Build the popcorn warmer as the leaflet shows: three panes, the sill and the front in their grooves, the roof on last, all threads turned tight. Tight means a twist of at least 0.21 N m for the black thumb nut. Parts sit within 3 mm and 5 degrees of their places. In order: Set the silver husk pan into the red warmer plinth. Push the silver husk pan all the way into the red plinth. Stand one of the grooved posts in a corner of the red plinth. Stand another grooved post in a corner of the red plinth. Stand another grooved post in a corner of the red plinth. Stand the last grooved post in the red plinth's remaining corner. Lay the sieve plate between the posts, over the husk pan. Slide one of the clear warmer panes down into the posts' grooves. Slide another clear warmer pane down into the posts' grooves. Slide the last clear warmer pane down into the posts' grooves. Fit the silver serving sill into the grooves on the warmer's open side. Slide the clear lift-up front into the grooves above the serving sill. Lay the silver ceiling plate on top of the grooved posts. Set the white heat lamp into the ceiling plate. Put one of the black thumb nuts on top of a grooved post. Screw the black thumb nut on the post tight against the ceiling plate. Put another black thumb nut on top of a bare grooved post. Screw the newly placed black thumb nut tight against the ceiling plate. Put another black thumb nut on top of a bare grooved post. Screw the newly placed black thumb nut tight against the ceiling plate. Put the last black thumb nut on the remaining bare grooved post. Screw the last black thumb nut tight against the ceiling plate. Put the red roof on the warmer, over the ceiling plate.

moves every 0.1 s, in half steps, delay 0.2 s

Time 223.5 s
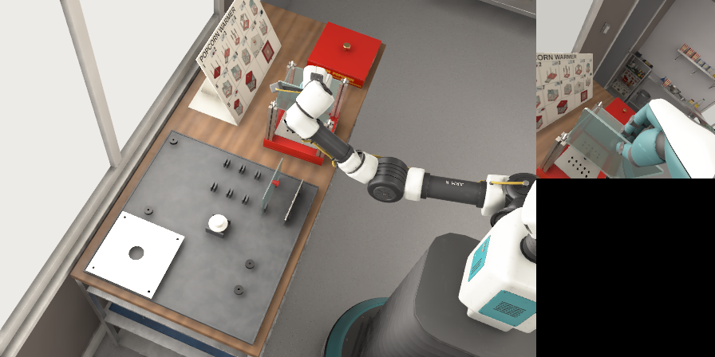C559 R552805500498597523520478595000t514540624i520553626m505553625r487549621l472550609e604810434

hold
R500494494500500500500
hold
hold
R501502499
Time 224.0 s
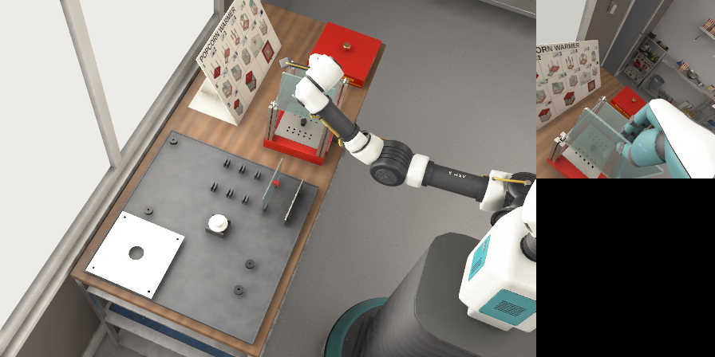C559 R554806506493599510521491597000t514540624i520553626m505553625r487549621l472550609e605806439

R501510499
R501526499
R500540497500500497500
R500560497
R500572497t500530485r502495498
